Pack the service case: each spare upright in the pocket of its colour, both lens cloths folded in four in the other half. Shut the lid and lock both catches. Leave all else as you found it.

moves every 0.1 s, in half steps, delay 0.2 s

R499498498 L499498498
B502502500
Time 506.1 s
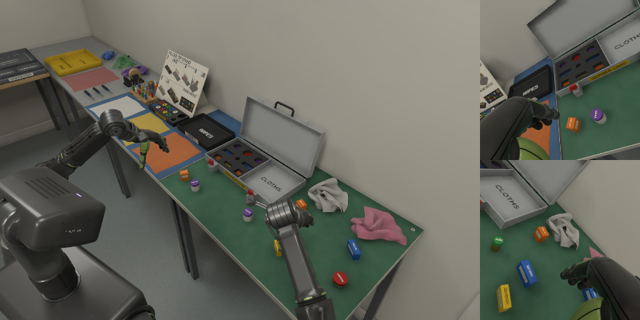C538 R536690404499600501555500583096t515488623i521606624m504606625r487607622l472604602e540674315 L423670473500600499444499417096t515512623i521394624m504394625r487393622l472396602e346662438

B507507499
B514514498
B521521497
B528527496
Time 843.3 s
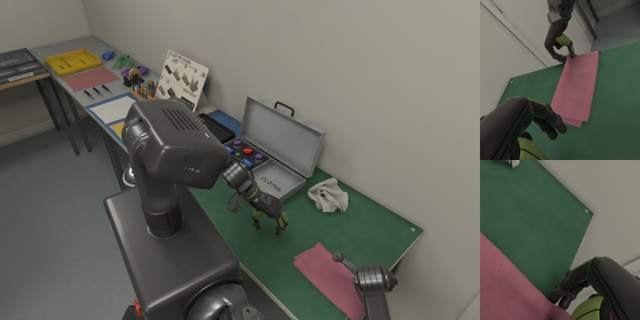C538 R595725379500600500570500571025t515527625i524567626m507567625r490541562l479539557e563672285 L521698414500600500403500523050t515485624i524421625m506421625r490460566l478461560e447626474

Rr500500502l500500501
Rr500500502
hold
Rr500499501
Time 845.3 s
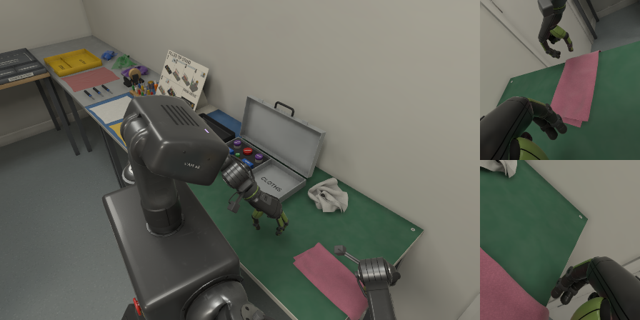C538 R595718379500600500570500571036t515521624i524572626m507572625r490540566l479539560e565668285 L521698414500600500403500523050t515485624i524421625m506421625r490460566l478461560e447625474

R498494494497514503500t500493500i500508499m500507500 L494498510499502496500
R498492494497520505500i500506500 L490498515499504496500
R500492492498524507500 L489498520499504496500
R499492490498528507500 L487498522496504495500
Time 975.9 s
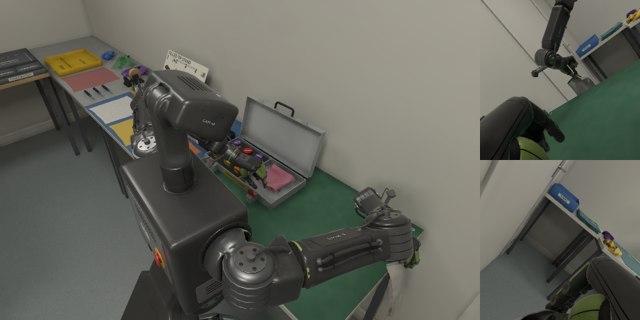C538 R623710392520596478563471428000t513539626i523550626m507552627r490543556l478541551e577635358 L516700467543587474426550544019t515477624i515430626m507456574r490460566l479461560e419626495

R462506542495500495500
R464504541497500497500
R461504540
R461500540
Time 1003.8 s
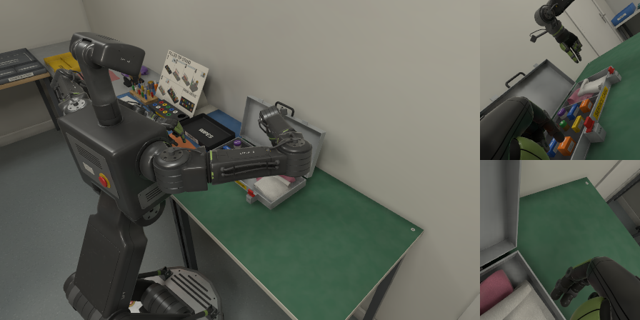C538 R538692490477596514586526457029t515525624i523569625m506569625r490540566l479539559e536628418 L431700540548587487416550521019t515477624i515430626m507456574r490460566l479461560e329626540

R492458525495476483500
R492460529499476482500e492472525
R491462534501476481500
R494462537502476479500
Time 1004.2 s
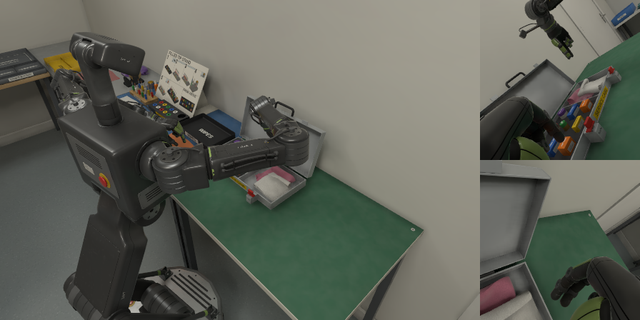C538 R536683495488599505595513473029t515525624i523569625m506569625r490540566l479539559e535623423 L431700541548587487416550521019t515477624i515430626m507456574r490460566l479461560e329626540

R494462537502478479500
R492464538503478481500
R492464538503476481500
R494464539503476481500
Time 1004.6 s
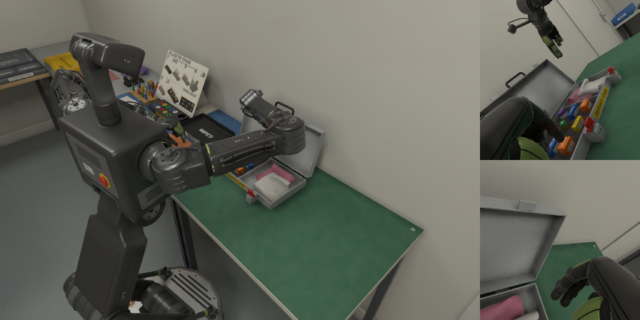C538 R535676503502600506599499489029t515525624i523569625m506569625r490540566l479539559e533618429 L431700541548587487416550521019t515477624i515430626m507456574r490460566l479461560e329626540

R494464539503476481500
R494464537503476481500
R494464537503476481500
R494464537502478479500
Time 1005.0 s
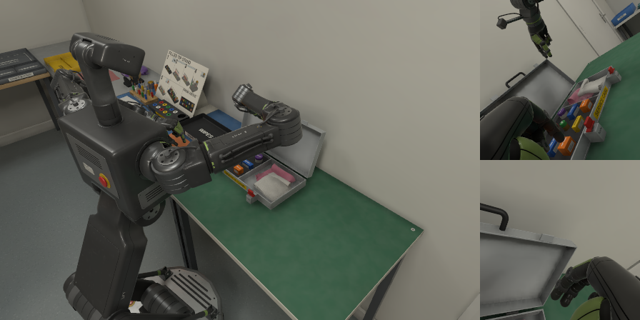C538 R534668512515598509598484507029t515525624i523569625m506569625r490540566l479539559e531614434 L431700541548587487416550521019t515477624i515430626m507456574r490460566l479461560e329626540

R494464537502478479500
R496464537503476481500
R496464537503476481500
R495464535503478481500
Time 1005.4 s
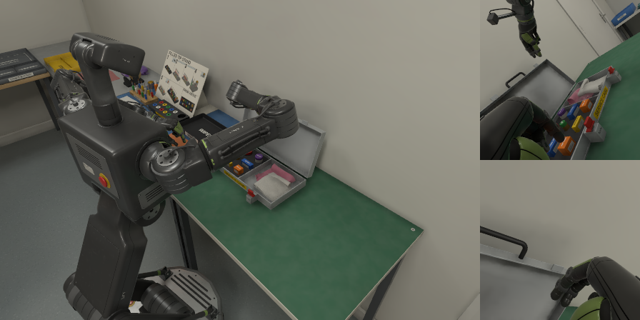C538 R533661521528595514592469523029t515525624i523569625m506569625r490540566l479539559e528610438 L431700541548587487416550521019t515477624i515430626m507456574r490460566l479461560e329626540

R496466537503478481500
R498470538503476481500
R505480542503476482500
R515490548504478484500
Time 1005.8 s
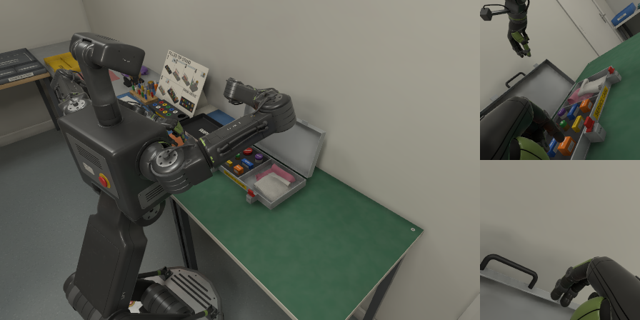C538 R532654530538590521581456538029t515525624i523569625m506569625r490541566l479539559e526607440 L431700541548587487416550521019t515477624i515430626m507456574r490460566l479461560e329626540

R528508555505480488500
R537520558506480490500
R538524554506482492500
R533522545507486494500
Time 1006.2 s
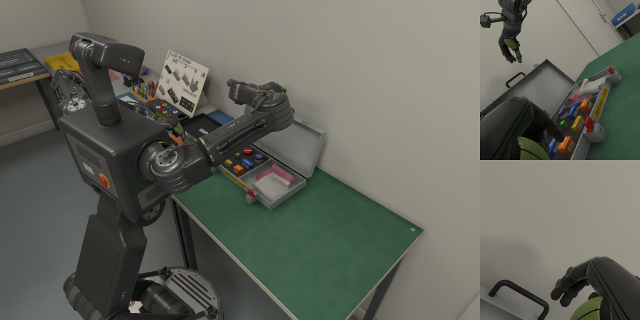C538 R537653542543585530570447549029t515525624i523569625m506569625r490541566l479539559e525608443 L431700541548587487416550521019t515477624i515430626m507456574r490460566l479461560e329626540

R526516532505490496500
R519512522503492497500
R509504510
hold
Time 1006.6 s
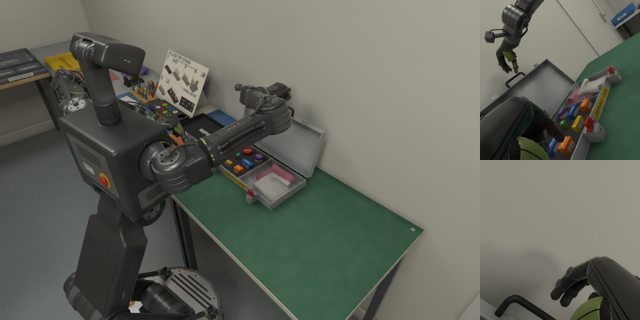C538 R543657551544582536563443553029t515525624i523569625m506569625r490541566l479539559e524613446 L431700541548587487416550521019t515477624i515430626m507456574r490460566l479461560e329626540

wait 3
R501500498
R501502498
R504504499
R504506501
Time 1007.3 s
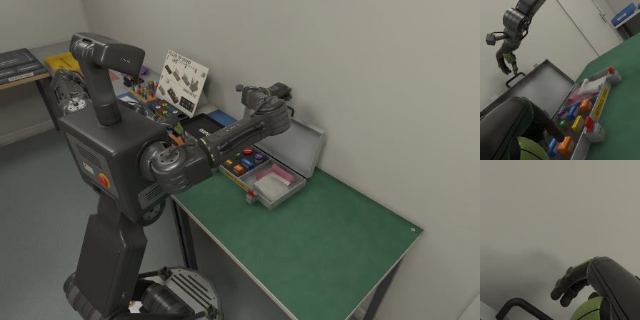C538 R544658553544582538561442554029t515525624i523569625m506569625r490541566l479539559e524614447 L431700541548587487416550521019t515477624i515430626m507456574r490460566l479461560e329626540

R504506501
R506506500
R506506500
R506506500
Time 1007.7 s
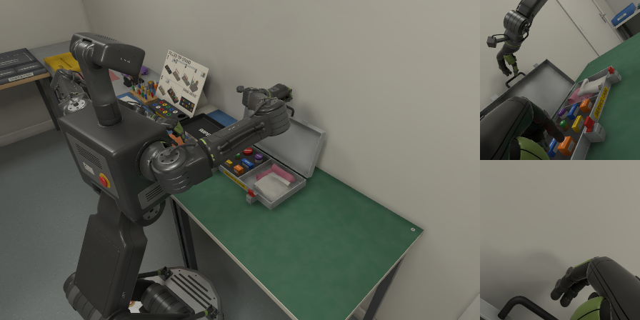C538 R544660554544582538561442554029t515525624i523569625m506569625r490541566l479539559e524615448 L431700541548587487416550521019t515477624i515430626m507456574r490460566l479461560e329626540

R506506500
R506506500501500502500
R504508501
R504508501
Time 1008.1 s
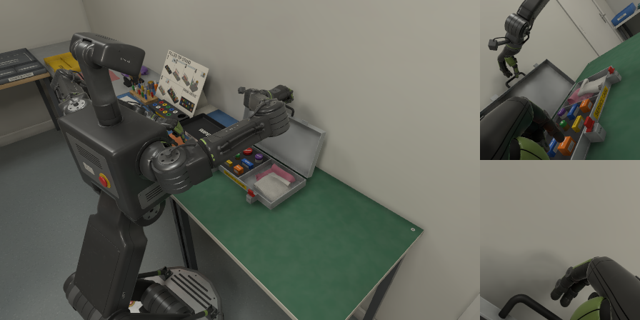C538 R546662554544582538561442554029t515525624i523569625m506569625r490541566l479539559e523617448 L431700541548587487416550521019t515477624i515430626m507456574r490460566l479461560e329626540

R507506502
R507504502
R504506501
R504508501
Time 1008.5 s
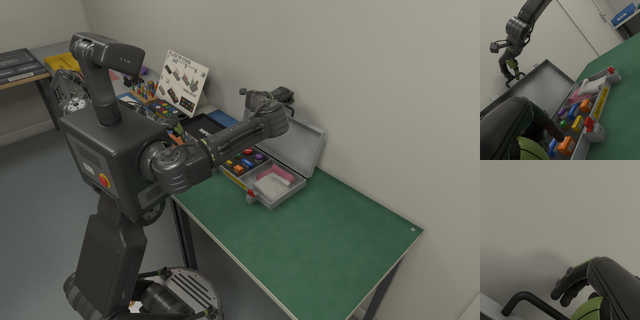C538 R547664555543582538562443554029t515525624i523569625m506569625r490541566l479539559e523618449 L431700541548587487416550521019t515477624i515430626m507456574r490460566l479461560e329626540

R506506500
R504504499
R501502498
hold
